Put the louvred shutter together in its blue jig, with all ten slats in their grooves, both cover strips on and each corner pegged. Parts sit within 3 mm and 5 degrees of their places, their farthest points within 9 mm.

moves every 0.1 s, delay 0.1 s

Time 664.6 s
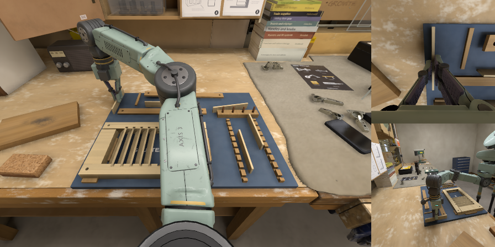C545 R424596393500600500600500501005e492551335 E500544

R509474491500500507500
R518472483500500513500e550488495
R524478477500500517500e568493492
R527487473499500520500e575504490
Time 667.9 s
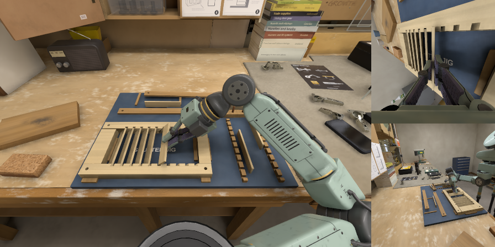C545 R484592331429571500571571500005e583593275 E500544

R492508500e500501501
R490510500e500502501
R490510500e500503501
R492508499
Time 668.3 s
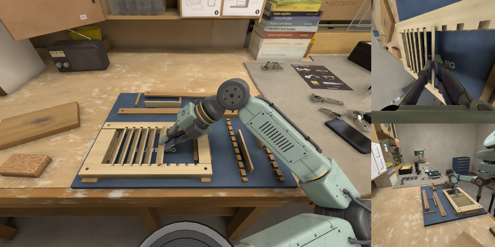C545 R482595331429571500571571500005e583594275 E500544

R494506500
R497503500
hold
hold
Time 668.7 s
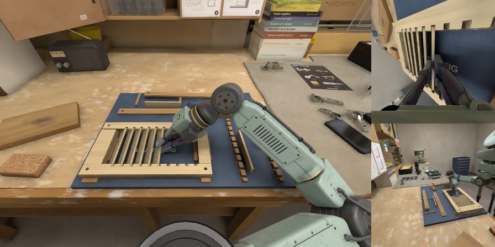C545 R479598331429571500571571500005e582594276 E500544

R500500500500500500510
R500500500500500500505
hold
hold
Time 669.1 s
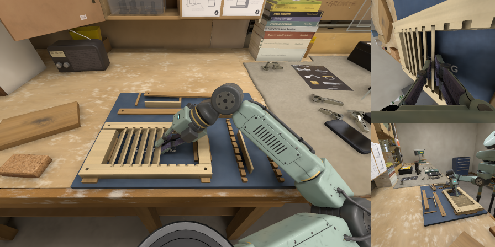C545 R479598331429571500571571500011e582595276 E500544

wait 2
R504495500
R510489500
R518483500500500497500
R525481499500500493503e505474494
